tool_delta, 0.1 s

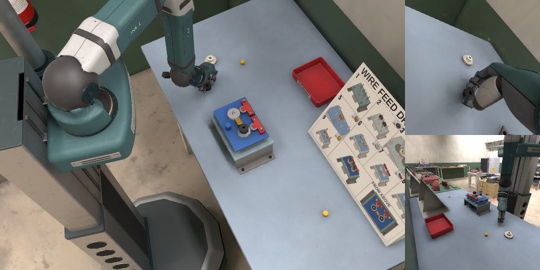R -138 1269 937, 1 100 1, 54 -2 84, 22, tips 15 26 124, 24 63 125, 6 64 126. Base. Camera 2138, -10 86 50, 99 12 0

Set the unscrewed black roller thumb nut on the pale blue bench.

R500500500500500500486t500501500i500499500m500499500 B500500500
